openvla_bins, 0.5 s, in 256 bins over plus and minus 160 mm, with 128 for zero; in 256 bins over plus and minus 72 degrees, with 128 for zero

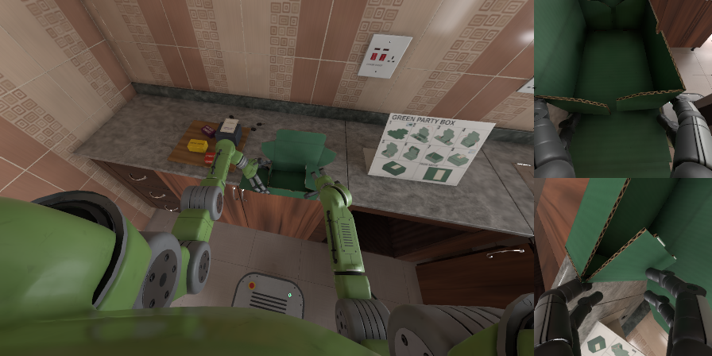R 242 17 800, 12 -19 98, -43 -90 -12, 62, tips 18 -39 146, 18 39 146, -18 39 146, -18 -38 147. L 6 11 870, 71 50 49, -22 82 -53, 126, tips 18 70 148, 18 -102 130, -18 -71 146, -18 59 146. Base. Head 12 56. Camera 1636, 0 -56 -83

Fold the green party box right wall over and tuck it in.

122 126 138 123 134 91 90 128 134 127 128 118 127 128 117 126 128 140 127 128 128 128 128 128 128 255 128 128 128 128 128 128 128 128 128 128 128 128 128 128 128 128 128
